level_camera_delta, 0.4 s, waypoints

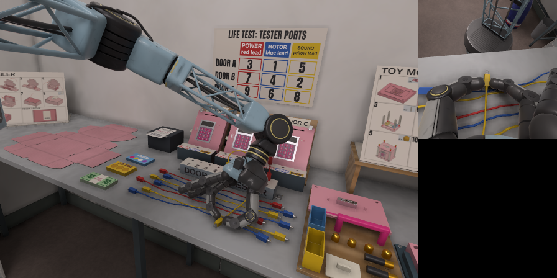R 46 392 489, -49 74 -45, -76 -13 63, 8, tips 0 -18 158, 30 125 157, 0 14 161, -30 125 156. Base. Camera 402, 2 34 94, 100 -5 0

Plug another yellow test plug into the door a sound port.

R500491500500500500492t500515491i500491507m500474483r500493506 B500500500
